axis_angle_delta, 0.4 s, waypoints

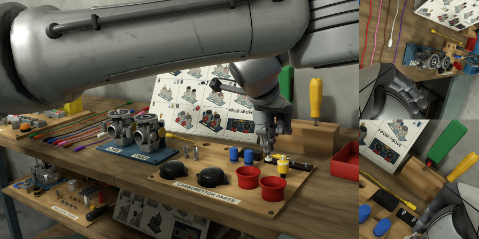R 654 -331 896, 0 0 -100, 100 -1 0, 0, tips 17 39 134, 18 60 136, 7 47 75, -11 44 66. L 576 360 1089, -58 -80 18, -27 39 88, 22, tips 15 -31 134, 25 -69 136, 6 -70 135, -11 -70 131. Base. Camera -33 -636 1204, 74 60 -30, 61 -79 -8

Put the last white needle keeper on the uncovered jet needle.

right position: -0.7 7.5 4.5; rotation: -0.35 0.94 -0.03 0.1; thumb: 0.1 0.5 -0.2; index: 0.1 -0.6 -0.2; middle: 0.0 0.0 0.0; ring: 0.0 0.0 0.0
left position: 0.0 0.1 0.0; rotation: -0.95 -0.26 0.15 0.1; gripper: 2.2; thumb: 0.0 0.0 0.1; index: 0.0 0.0 0.0; ring: 0.0 0.0 0.0
base: 0.0 0.0 0.0
